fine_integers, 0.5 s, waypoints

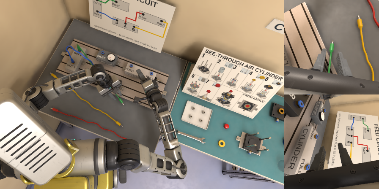R 445 -303 157, 89 37 -27, 18 26 95, 33. L 362 -182 71, -26 -35 -90, -47 86 -20, 28. Base. Camera 15 -221 1182, 30 -8 -95, -6 -100 6
44490,-30273,15660,9786,17908,12097,3317,36225,-18247,7137,6304,-26962,4115,2816,0,0,0

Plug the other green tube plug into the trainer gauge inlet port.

44488,-30284,15641,9787,17909,12097,3317,34840,-19963,2313,6588,-26553,4325,2817,-8,0,-3
